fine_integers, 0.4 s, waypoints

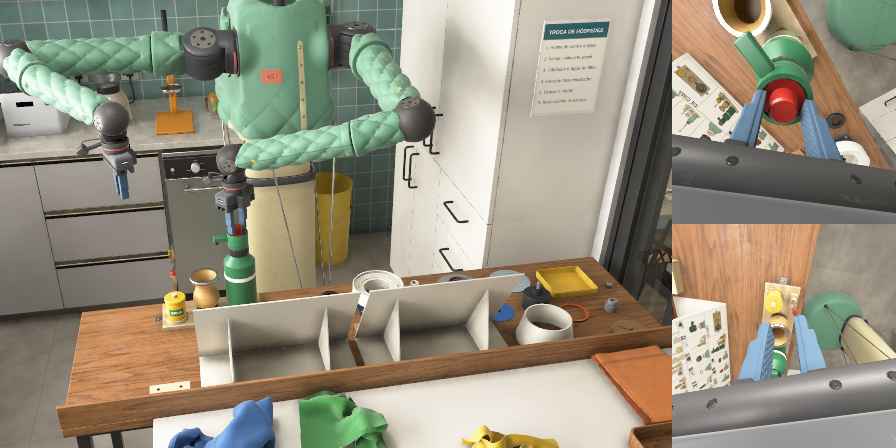R 498 -514 1233, 0 0 -100, -94 -34 0, 22. L 499 -215 1091, 0 0 -100, -64 77 0, 37. Base. Camera 2303 -352 2081, -85 20 -48, 23 97 1
49819,-51354,123293,25743,-17986,-18,2249,49852,-21544,109086,-10673,29526,-2,3653,0,0,0

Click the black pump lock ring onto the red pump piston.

49847,-51335,123312,25699,-17950,22,2249,49793,-20438,112827,-10828,29506,-67,3653,47,0,0
